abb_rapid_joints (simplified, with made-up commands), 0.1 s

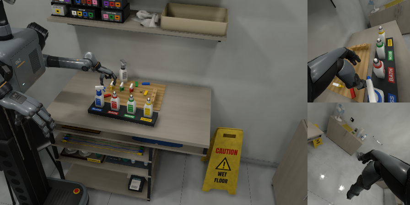R joints -32 78 67 135 92 -89 28, 391 -408 1449, 0 0 -100, 100 0 0, 96, tips 17 -13 122, 29 106 123, 6 107 125, -18 107 121. L joints -39 26 12 123 20 -50 34, 343 471 1034, 9 -14 -99, -84 -54 0, 63, tips 15 -7 124, 27 -86 125, 6 -87 125, -13 -40 66. Torso joints 918. Base. Camera 858 -987 2051, -11 79 -61, 99 16 4
T_ROB_R: MoveAbsJ [-32.0,78.1,66.9,135.1,92.3,-88.5,28.4], v10, fine, tool0;
T_ROB_R: g_MoveTo 96.0;
T_ROB_R: Set_thumb [16.8,-12.7,121.9];
T_ROB_R: Set_index [29.1,106.0,123.5];
T_ROB_R: Set_middle [5.6,107.0,124.6];
T_ROB_R: Set_ring [-18.0,106.8,121.1];
T_ROB_L: MoveAbsJ [-39.3,25.9,12.2,123.1,20.2,-50.3,34.1], v10, fine, tool0;
T_ROB_L: g_MoveTo 62.8;
T_ROB_L: Set_thumb [15.3,-7.0,123.6];
T_ROB_L: Set_index [27.1,-86.1,124.7];
T_ROB_L: Set_middle [5.6,-86.6,124.9];
T_ROB_L: Set_ring [-13.1,-40.5,66.3];
Set_torso [918.2];
Set_base [0.0,0.0,0.0];

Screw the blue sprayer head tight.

T_ROB_R: MoveAbsJ [-32.0,77.9,67.1,135.2,92.4,-88.7,28.3], v10, fine, tool0;
T_ROB_L: MoveAbsJ [-40.8,22.9,8.3,126.4,13.7,-51.0,37.0], v300, fine, tool0;
T_ROB_L: g_MoveTo 61.1;
T_ROB_L: Set_thumb [17.0,-8.7,123.6];
T_ROB_L: Set_index [27.5,-86.2,124.7];
T_ROB_L: Set_middle [5.6,-86.7,124.9];
T_ROB_L: Set_ring [-13.4,-40.9,66.1];
